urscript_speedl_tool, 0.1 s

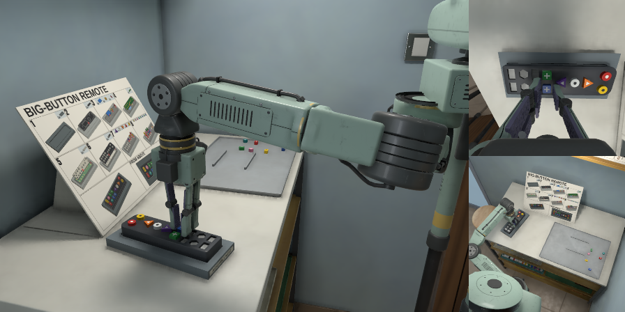R -99 359 627, 1 100 0, -90 1 44, 20. Camera 419, 0 34 94, 100 0 0

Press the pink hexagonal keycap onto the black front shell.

speedl(in_tool([-0.001, 0.000, -0.045, 0.00, 0.00, 0.00]), a=5)
rq_move(212)
